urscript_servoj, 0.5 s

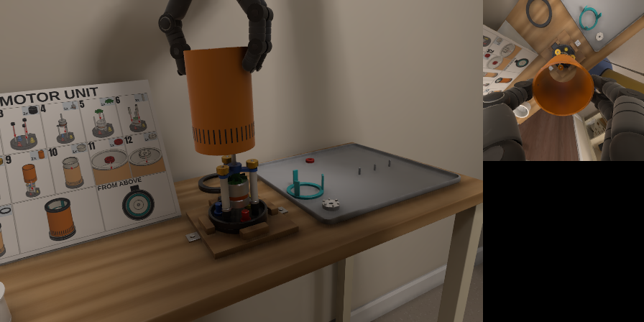R joints 107 22 -113 129 -68 2 -11, 539 -24 300, -1 -1 -100, -91 -42 1, 90, tips 0 -58 177, 15 54 178, -15 54 178. Torso joints 936. Base. Camera 163 308 307, 68 -66 -32, -71 -70 -7
servoj([1.8599, 0.3844, -1.9668, 2.2494, -1.1912, 0.0424, -0.1869])
rq_move(105)
set_thumb([0.000, -0.058, 0.177])
set_index([0.015, 0.054, 0.178])
set_middle([-0.015, 0.054, 0.178])
set_torso([0.936])
set_base([0.000, 0.000, 0.0000])

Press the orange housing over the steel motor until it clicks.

servoj([1.7810, 0.4146, -2.0405, 2.2088, -1.1578, -0.0600, -0.2699])
rq_move(130)
set_thumb([0.000, -0.031, 0.174])
set_index([0.015, 0.032, 0.176])
set_middle([-0.015, 0.032, 0.176])
set_torso([0.931])
set_base([0.000, 0.000, 0.0002])
